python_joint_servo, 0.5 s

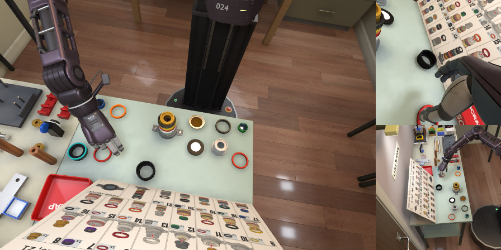R joints 96 63 -119 90 114 -33 -34, 521 -272 79, 0 0 -100, 71 71 0, 60, tips 13 3 105, 21 76 105, 6 76 105, -8 34 56, -18 33 50. Torso joints 668. Base. Camera 712 -69 621, -46 0 -89, -16 98 8
arm.servo_j([1.670, 1.100, -2.071, 1.570, 1.990, -0.575, -0.588])
arm.gripper.move(0.060)
arm.move_thumb(0.013, 0.003, 0.105)
arm.move_index(0.021, 0.076, 0.105)
arm.move_middle(0.006, 0.076, 0.105)
arm.move_ring(-0.008, 0.034, 0.056)
arm.move_little(-0.018, 0.033, 0.050)
torso.move(0.668)
base.move(0.000, 0.000, 0.000)

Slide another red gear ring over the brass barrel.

arm.servo_j([1.449, 1.041, -1.922, 1.292, 2.198, -0.617, -0.917])
arm.gripper.move(0.062)
arm.move_thumb(0.013, 0.002, 0.105)
arm.move_index(0.020, 0.077, 0.105)
arm.move_middle(0.006, 0.077, 0.105)
